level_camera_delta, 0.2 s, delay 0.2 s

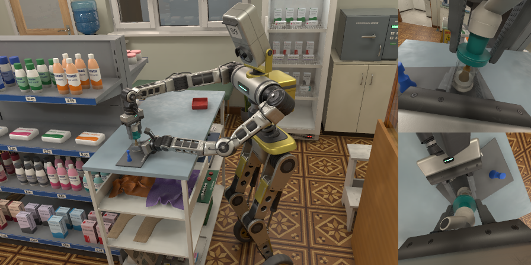R -361 775 1460, 0 100 0, -59 0 -81, 51. L -362 840 1458, -81 30 50, 52 0 85, 43. Base. Camera 1751, -3 47 88, 100 5 0

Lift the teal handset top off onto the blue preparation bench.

R497487529500533499489 L500500500500500500490 B500500500
